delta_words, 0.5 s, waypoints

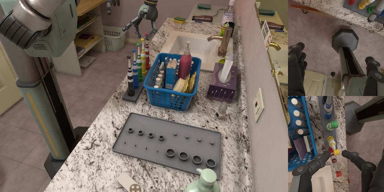R -2 419 966, -21 97 -10, -93 -17 33, 25, tips 0 -22 144, 23 99 133, 0 20 146, -23 99 132. L -169 325 1113, 0 100 0, -6 0 -100, 126, tips 0 76 145, 23 -74 147, 0 -74 147, -23 -74 147. Base. Camera 670, 0 64 77, 100 0 0

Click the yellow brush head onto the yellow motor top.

R left 50 up 65 away 25 tipright 1t500500500i500504496m500499500r500503497 L right 0 tipaway 0 B500500500
